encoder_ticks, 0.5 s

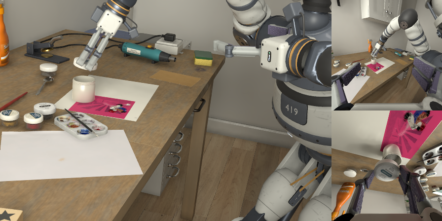R joints 165 -20 -53 112 77 -46 -61, 468 -402 114, 43 -18 -88, 37 93 -1, 63. L joints 147 75 73 127 0 -39 109, 337 76 282, 2 -100 -7, -99 -3 10, 120. Torso joints 348. Camera 919 773 478, -48 -79 -37, -87 49 10
3924,1817,1445,3326,2925,1522,1350,63,3724,2904,2873,3488,2052,1602,3294,120,348

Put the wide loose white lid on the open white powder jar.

3920,1799,1483,3353,2970,1552,1333,55,3724,2904,2873,3489,2052,1602,3293,120,348
